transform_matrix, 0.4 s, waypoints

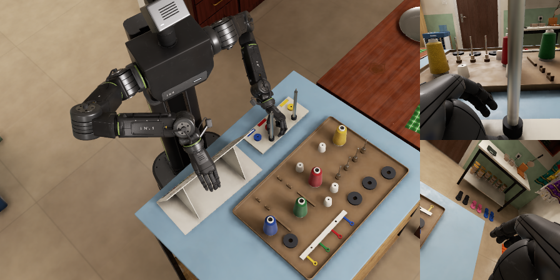R 535 -118 427, 0 0 -100, 100 0 0, 81, tips 13 -10 103, 18 89 104, 3 90 105, -11 90 102, -24 88 86. L 313 285 32, 47 -46 -75, -82 -55 -17, 33, tips 13 -16 104, 20 -63 105, 5 -62 105, -8 -34 55, -18 -33 50. Base. Camera 1224 -348 1763, -50 19 -84, 50 86 -11
right matrix: 0.002 1.000 -0.002 0.535 1.000 -0.002 -0.001 -0.118 -0.001 -0.002 -1.000 0.427; gripper: 0.081; thumb: 0.013 -0.010 0.103; index: 0.018 0.089 0.104; middle: 0.003 0.090 0.105; ring: -0.011 0.090 0.102; little: -0.024 0.088 0.086
left matrix: 0.336 -0.818 0.468 0.313 -0.696 -0.550 -0.461 0.285 0.634 -0.170 -0.754 0.032; gripper: 0.033; thumb: 0.013 -0.016 0.104; index: 0.020 -0.063 0.105; middle: 0.005 -0.062 0.105; ring: -0.008 -0.034 0.055; little: -0.018 -0.033 0.050
base: 0.000 0.000 0.000

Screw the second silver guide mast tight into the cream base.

right matrix: 0.002 1.000 -0.003 0.535 1.000 -0.002 -0.001 -0.118 -0.001 -0.003 -1.000 0.427
left matrix: 0.697 -0.659 0.282 0.321 -0.608 -0.752 -0.253 0.262 0.379 0.005 -0.925 0.030; gripper: 0.034; thumb: 0.013 -0.017 0.104; index: 0.020 -0.062 0.105; little: -0.017 -0.033 0.049
